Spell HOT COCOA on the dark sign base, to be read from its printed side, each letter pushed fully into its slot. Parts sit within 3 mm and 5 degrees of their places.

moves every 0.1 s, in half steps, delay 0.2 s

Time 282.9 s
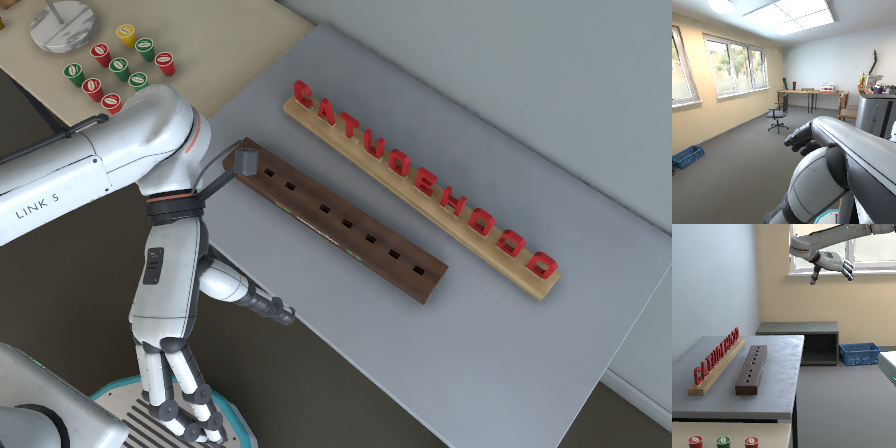C564 R472659280550575456454480414136t521485675i530648677m506649678r482650673l460647646e376603271

hold
B503498498
B511492494
R502500501 B522484488
R506502501 B533476481
B540470477
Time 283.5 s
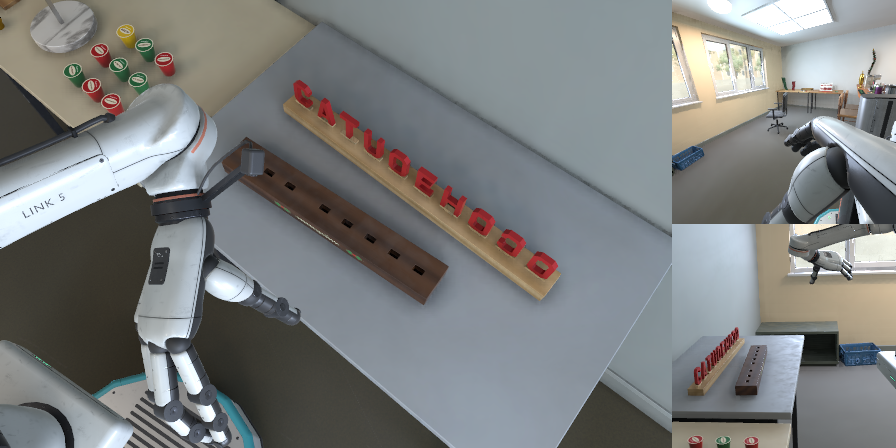C564 R475658280550574455452480414136t521485675i530648677m506649678r482650673l460647646e378603272

B545466474
B548464472
B548464472
B546466473
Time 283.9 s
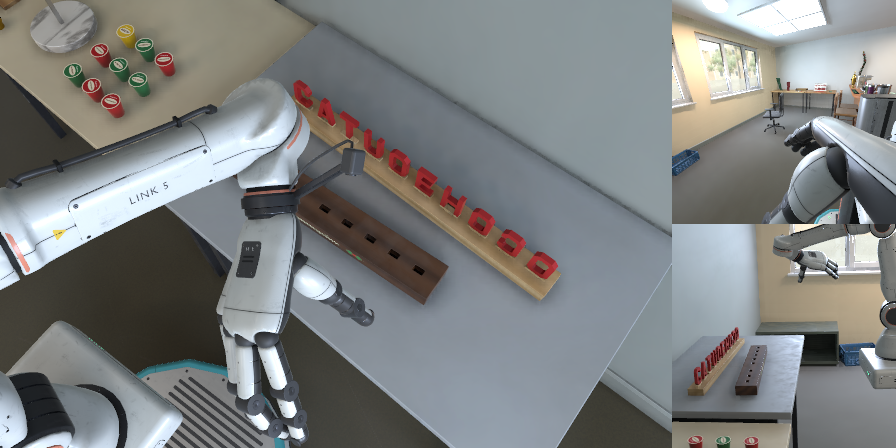C564 R499659279546575452446480418136t521485675i530648677m506649678r482650673l460647646e400603278

B542469476
B534475480
B524482486
B514490492
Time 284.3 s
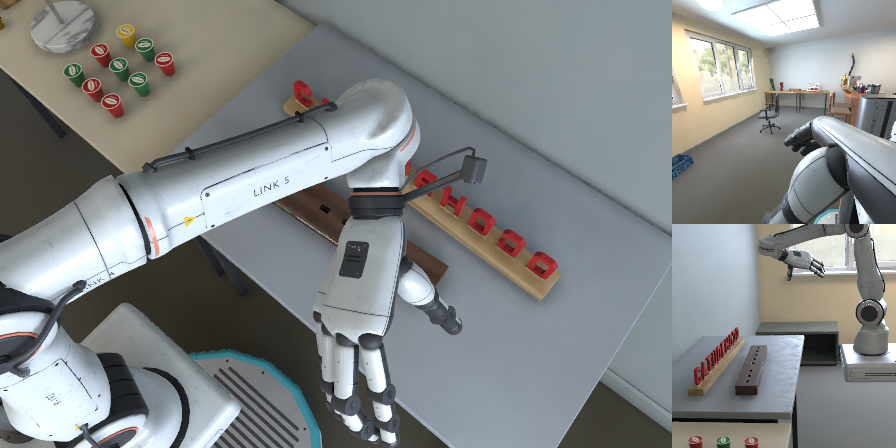C564 R524659277542575448440480423136t521485675i530648677m506649678r482650673l460647646e426603283

hold
hold
hold
hold
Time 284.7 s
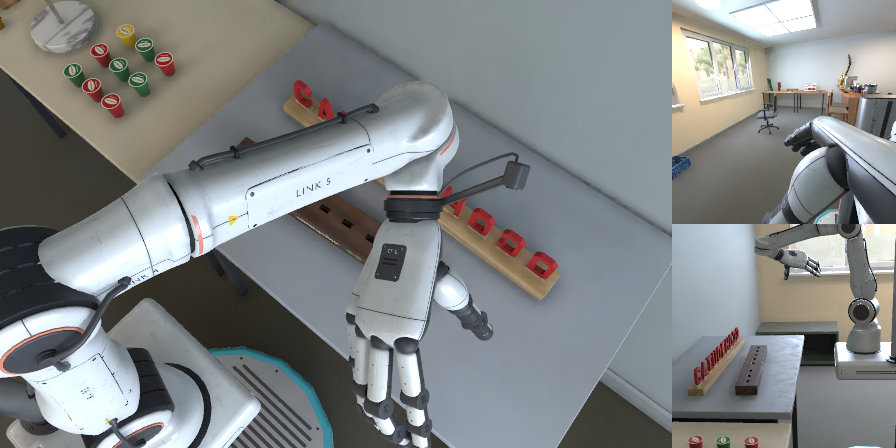C564 R530659276540575447438480424136t521485675i530648677m506649678r482650673l460647646e434603285

hold
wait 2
Rm500499500
Ri498500500m500483501r500491501l500499501
Ri495500500m500438481r500454496l502475509
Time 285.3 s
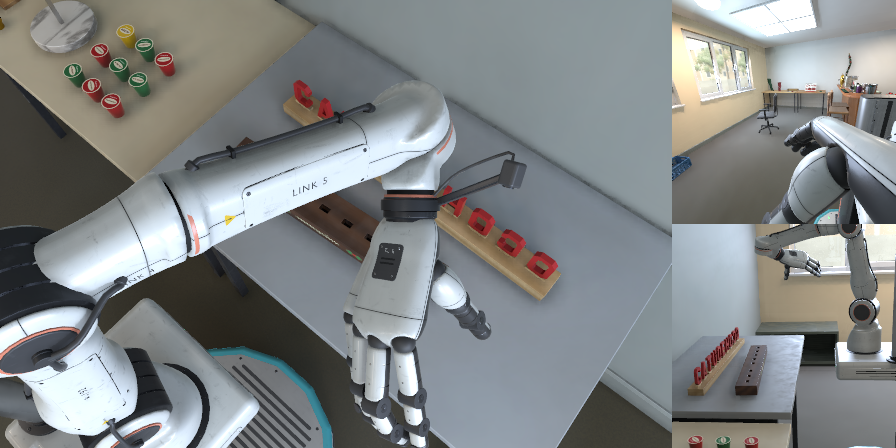C564 R530659276541575447438480424136t521485675i530648677m506649678r482650673l460647646e434603285

Ri493500499m502420447r502415462l507431500
Ri494500499m503442437r503426433l510414462
Rm502478456r503464432l506444435
Rr501493463l502483445
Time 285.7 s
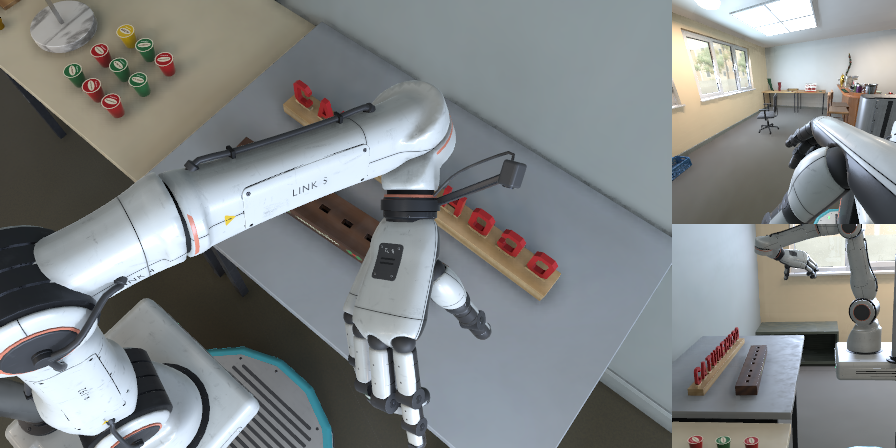C564 R530659276541575447438480424110t521484675i525648677m506583654r483593663l463612655e434603285

Rm501499492r501500488l501500479
Rm501500494r500500497l501500497
Rr500500498l501500497
Rr500500498l500501496
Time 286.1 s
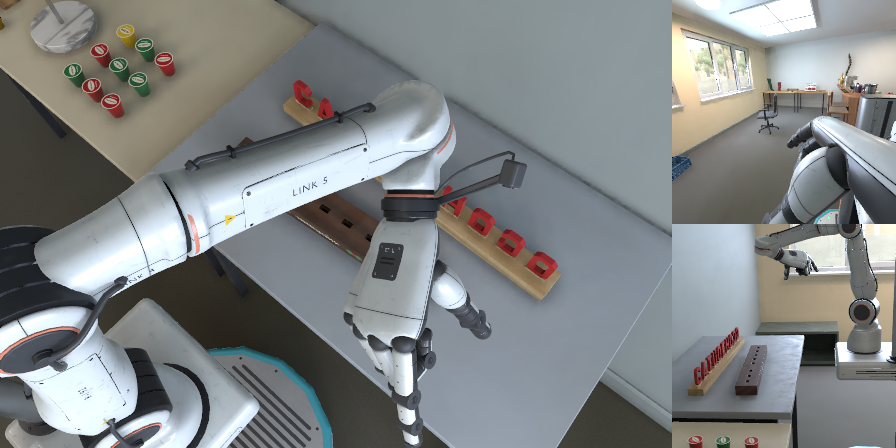C564 R530659276541575447438480424099t521484675i522648676m509562608r486557596l470555589e434603285

Rl501500497
Rl500500498
hold
hold
R503500514499490504500t500504501i500488502
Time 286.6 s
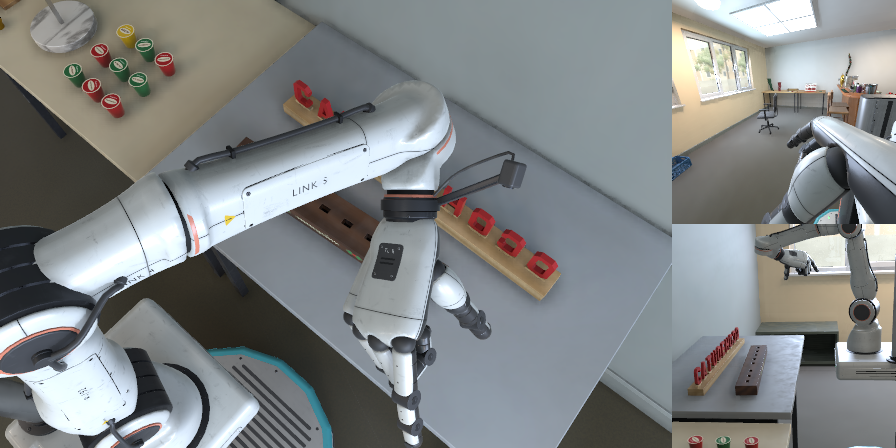C564 R530659276541575447438480424099t521484675i522648676m509562605r486557594l470555585e434603285

R509502531496478509500t500510501i500483502
R512512546494468517500t500511501i500483501
R517524551489462524500t500513500i500487500
R518530554486458525500t500512500i500487500
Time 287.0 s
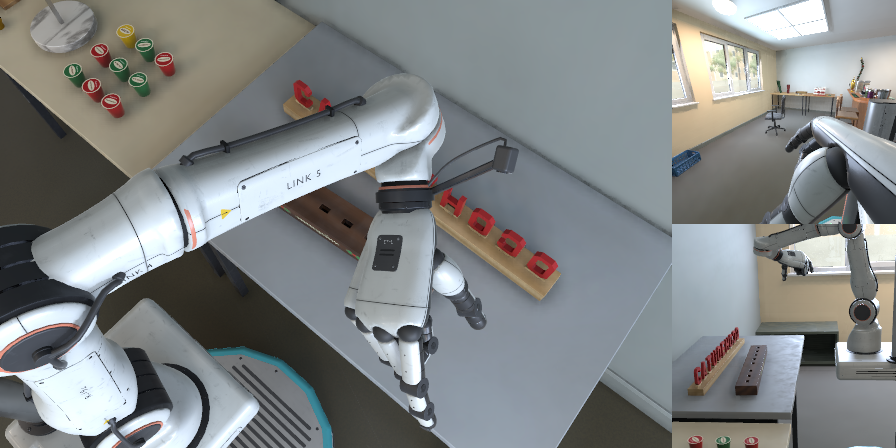C564 R532659281543576451448475418084t522492677i522633678m509562605r486557594l469555584e434603285

R518530552487456527500t500512500i500487500
R517530551487456527500t500513500i500487500
R517528551485456527500t500512500i500488500
R517528550485456527500t500511500i500488500
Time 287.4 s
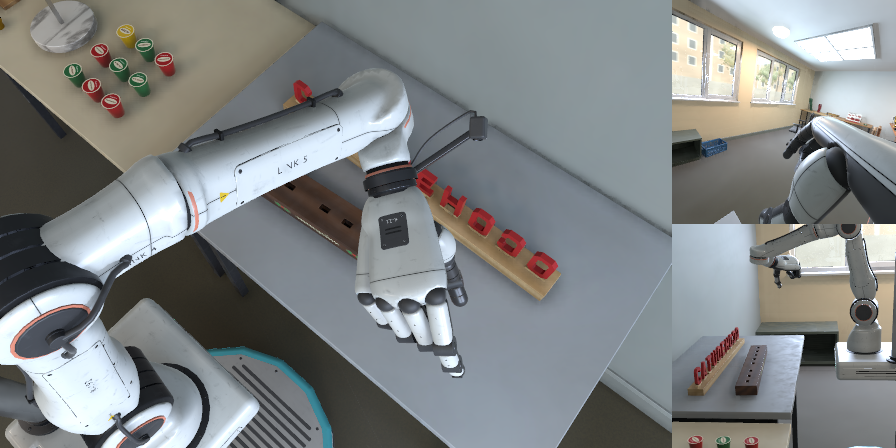C564 R536666293541580456483459410060t522507677i522616678m509562605r486557594l469555584e434603287

R517528550485456527500t500511500i500488500
R515528549485456527500t500510500i500489500
R516528547485456527500t500510500i500496500
R518528548484456526500t500510500i500495500
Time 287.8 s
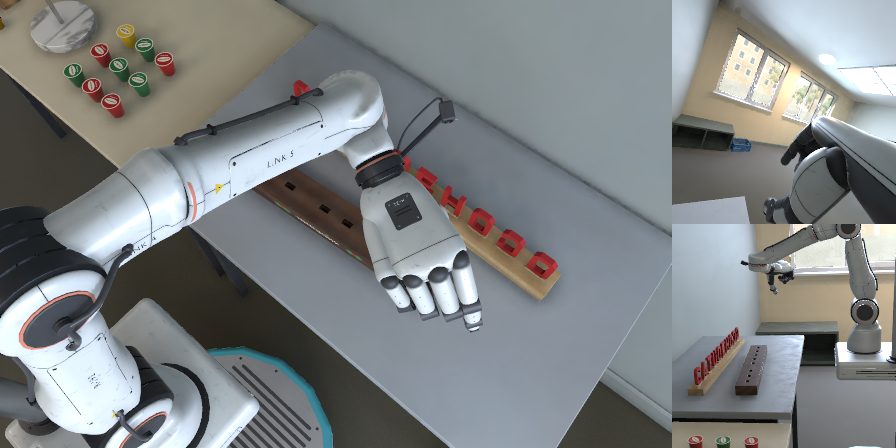C564 R540673304538583458521449417037t522522677i522601678m509562605r486557594l469555584e434603289

R517528550484456526500t500511500
R517528551484456524500t500502500
R515528549484456524500t500509498i501488497m500500497r500501497l501501498
R517530550482454523500t499503500i499499500m499500500r500501500l501500500
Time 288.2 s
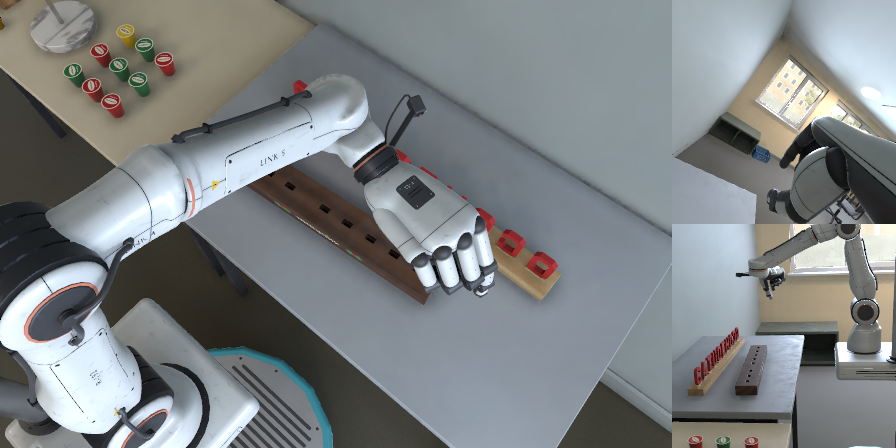C564 R544679315534585459556447437022t522535677i522595678m509562605r486557594l469555584e434604290

R517530551482454523500t500506499i500496499m499500500r500500499l501500500
R516532553481456521500t501512498i501490498m500500497r500500497l500500497
R516532553481456521500t500499500i499502500m500500501r500500501l500500501
R518534554481454521500t500496501i499507501r500500502
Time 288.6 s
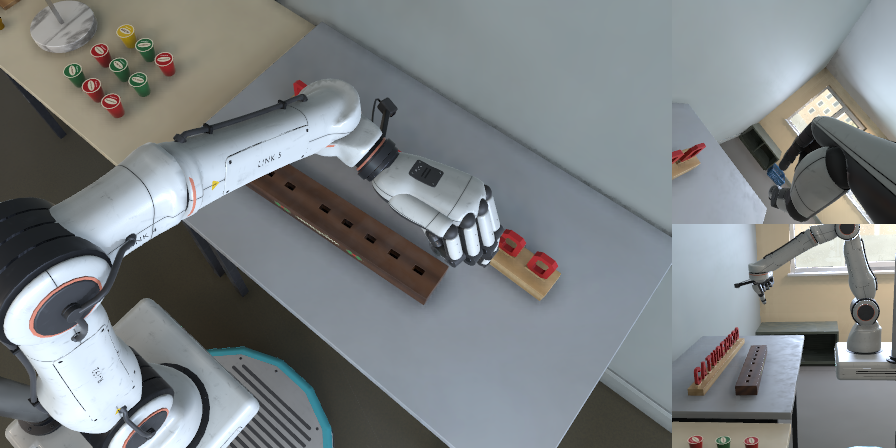C564 R548686327532584457582453468013t522541676i522589677m509561604r486557593l470556584e435604291

R518534554482454519500
R517536556483454517500t500498501
R518536558483454517500
R519540563481452516500
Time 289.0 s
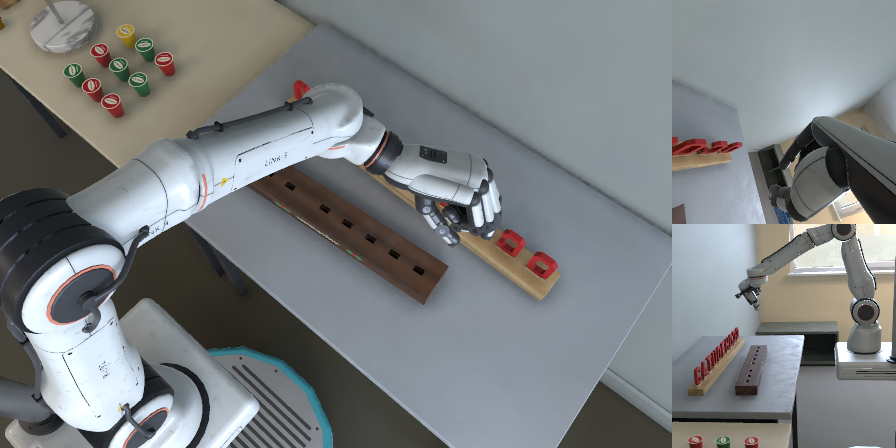C564 R552694339534582453593464504016t522540676i522592677m509562605r486557594l470556585e437605294

R520542565482452514500
R520546570484452513500
R521548573485452511500
R522552575486454509500
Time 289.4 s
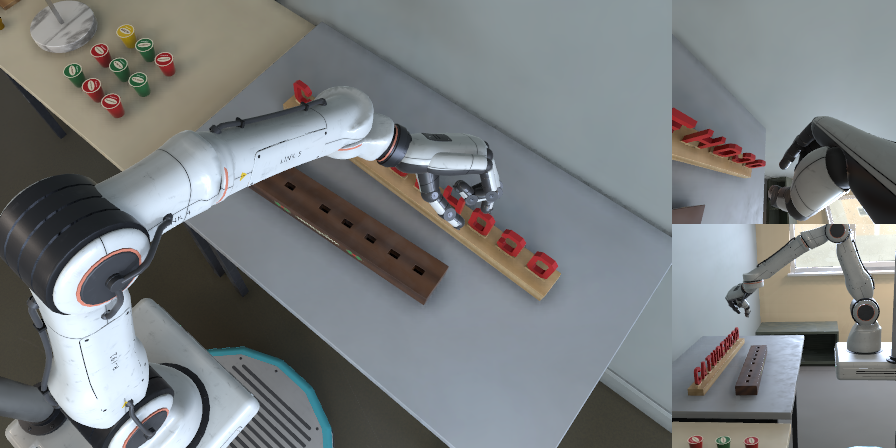C564 R557705356541578453587482546017t522539677i522593677m509562605r486557594l470556585e443607300

R522554575488458508500
R519552557493470506500
R512544535499482504500
R505526515
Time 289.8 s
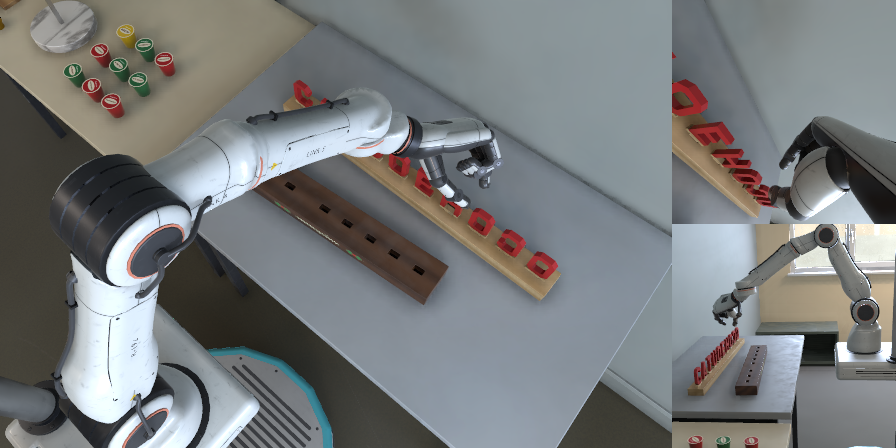C564 R562716372548576457571494570017t522539677i522593677m509562605r486557594l470556585e450613308

R503506503503498499500
hold
hold
hold
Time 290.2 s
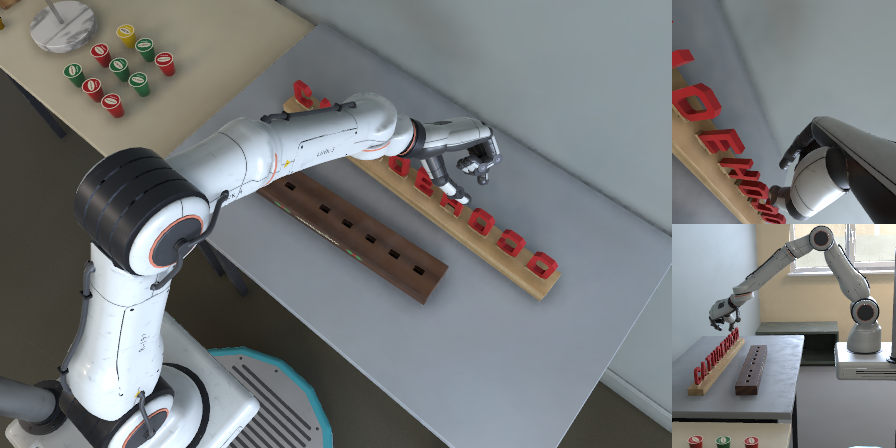C564 R563720374550576459569495572017t522539677i522593677m509562605r486557594l470556585e452614310

hold
hold
R499498497
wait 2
R488510498t500504500
R479526498t500506500i500498501
R480540501t500506500
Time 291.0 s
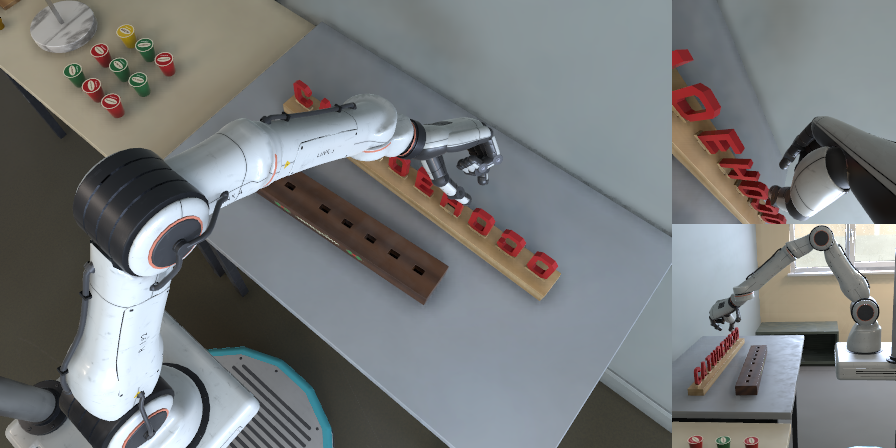C564 R563720374550577459569494573017t522539677i522593677m509562605r486557594l470556585e452614310

R487546501t500505500i500496500
R492538499t500505500i500494500
R497524497t500504500i500494500
R499510497t499504500i500495500
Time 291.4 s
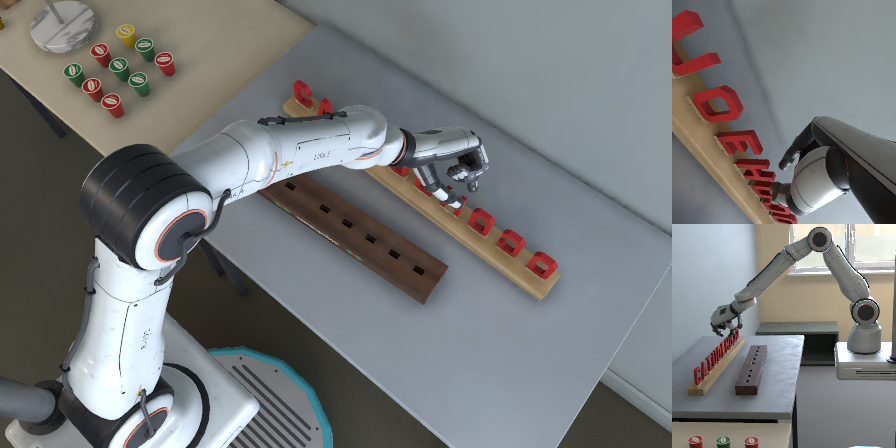C564 R560728374550577459569494572009t522546677i522591678m509561605r486557594l470556585e453616312

Rt499504500i500494500
Rt500505500i501494500
Rt500505500i501494500
Rt501504498i501495498l500500499
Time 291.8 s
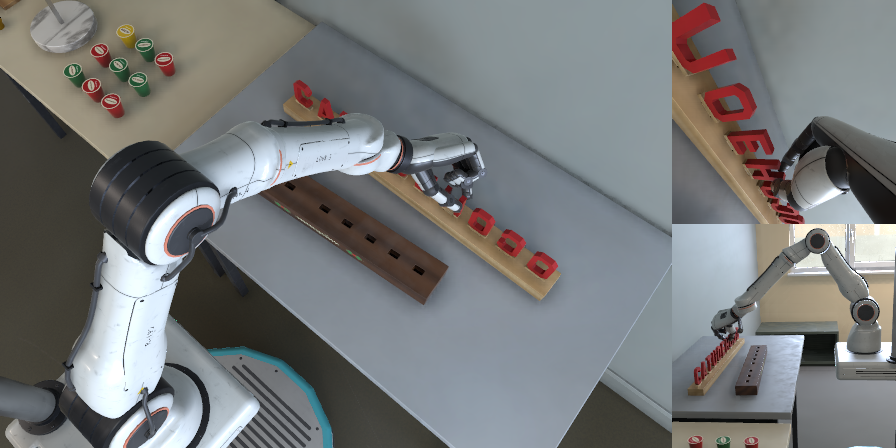C564 R560732374550577459569494572000t521551677i522584678m509561605r486557594l470556585e454617314

Rt501510496i501489496m500500496r500500497l500500497
R499498497t502517493i503484493r500500496l501501496
R499492497t502518494i503484494m500500495r500500496l501501496
R499484497i503484494m500500495r500500496l501501496
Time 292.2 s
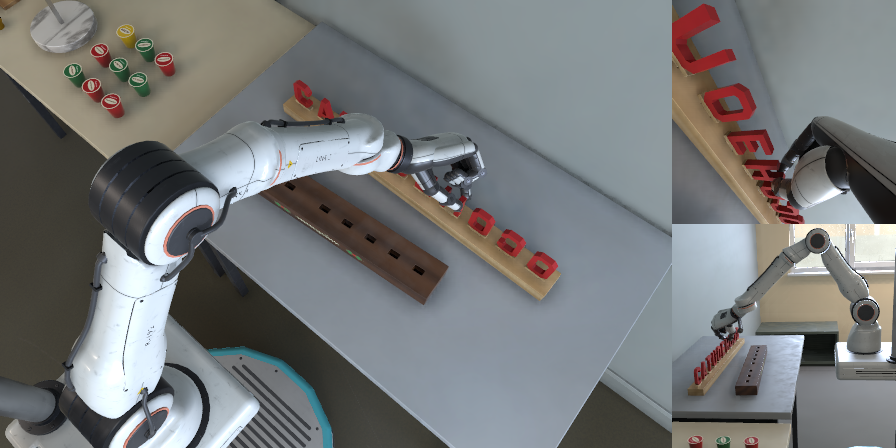C564 R560731374550577459569494572000t521552677i523581678m509562604r486557593l469556584e454617314

R501474498r500500496l501501497
R501466498m500500496r500501496l501501497
R499470497m500500496r500501496l500501497
R498478499
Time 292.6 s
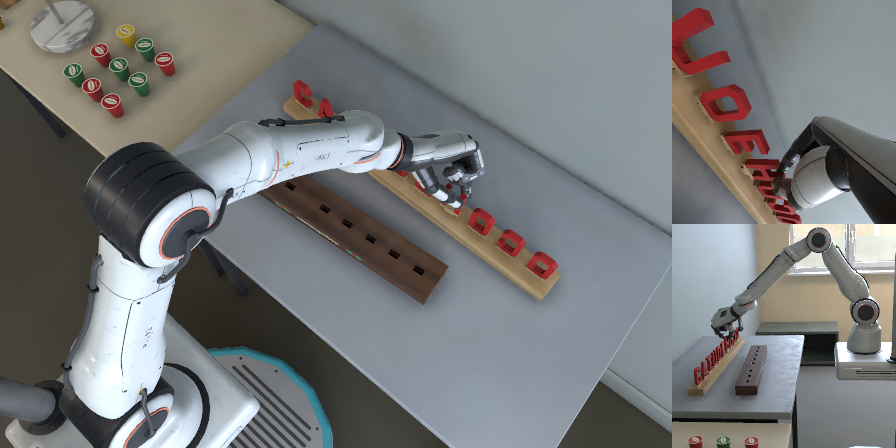C564 R560729374550577459569494573000t522553676i523581678m509562598r486557587l470557578e453616312

Rm500500496r499501496l500501497
hold
Rm500501496r499501497l500501497
R499498497
